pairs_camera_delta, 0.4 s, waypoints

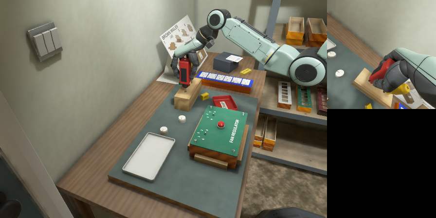R 93 -151 977, 6 80 60, -94 -16 30, 36, tips 24 26 149, 31 81 150, 8 80 150, -14 52 67. Base. Camera 649, -6 -80 -60

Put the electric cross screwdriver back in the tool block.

position x=+0 y=+1 z=+1 rotation rx=+0.1 ry=-0.1 rz=+0.1 grip=+4 thumb thumb_x=+0 thumb_y=-2 thumb_z=+0 index index_x=-1 index_y=+3 index_z=+0 middle middle_x=+1 middle_y=+3 middle_z=+0 ring ring_x=+0 ring_y=+0 ring_z=+0 | base forward=+0 left=+0 turn_left=+0.0
